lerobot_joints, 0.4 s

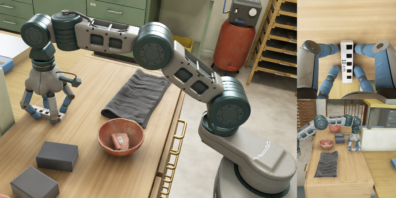R joints 27 -37 50 47 -2 83 -32, 713 18 18, 0 0 -100, 72 69 0, 56, tips 0 -37 158, 38 0 158, 0 38 158, -37 0 158. Torso joints 529. Camera 312 588 578, 14 -79 -59, -96 -25 11
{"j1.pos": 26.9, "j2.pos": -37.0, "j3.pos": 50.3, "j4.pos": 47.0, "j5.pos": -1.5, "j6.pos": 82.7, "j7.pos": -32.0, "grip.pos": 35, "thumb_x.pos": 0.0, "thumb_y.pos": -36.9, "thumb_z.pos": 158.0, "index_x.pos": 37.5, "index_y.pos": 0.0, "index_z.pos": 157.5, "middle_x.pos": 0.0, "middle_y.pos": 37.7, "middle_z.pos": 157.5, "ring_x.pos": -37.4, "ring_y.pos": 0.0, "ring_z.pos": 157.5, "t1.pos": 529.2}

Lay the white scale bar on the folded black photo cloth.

{"j1.pos": 26.9, "j2.pos": -37.0, "j3.pos": 50.3, "j4.pos": 47.0, "j5.pos": -1.5, "j6.pos": 82.7, "j7.pos": -32.0, "grip.pos": 24, "thumb_x.pos": 0.0, "thumb_y.pos": -27.2, "thumb_z.pos": 157.9, "index_x.pos": 29.5, "index_y.pos": 0.0, "index_z.pos": 157.5, "middle_x.pos": 0.0, "middle_y.pos": 29.7, "middle_z.pos": 157.5, "ring_x.pos": -29.4, "ring_y.pos": 0.0, "ring_z.pos": 157.5, "t1.pos": 529.2}
